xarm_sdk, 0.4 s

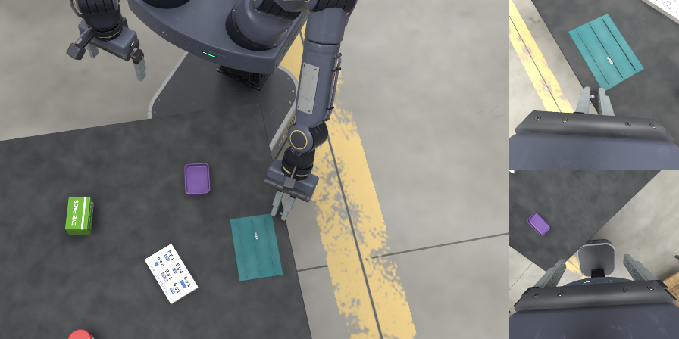R 445 -3 250, 0 0 -100, 0 -100 0, 110. L 498 435 16, 53 3 -85, 6 -100 -1, 15. Camera 995 586 1383, -38 -17 -91, -47 88 3
right.set_servo_cartesian([445.4, -3.0, 249.6, 179.9, 0.1, 0.0])
right.set_gripper_position(850)
left.set_servo_cartesian([497.6, 435.1, 15.5, -179.6, -31.9, 3.1])
left.set_gripper_position(113)

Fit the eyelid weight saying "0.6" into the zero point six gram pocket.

right.set_servo_cartesian([445.4, -3.1, 249.5, 180.0, 0.1, 0.0])
left.set_servo_cartesian([497.6, 435.3, 14.5, -179.6, -31.9, 3.1])
left.set_gripper_position(59)
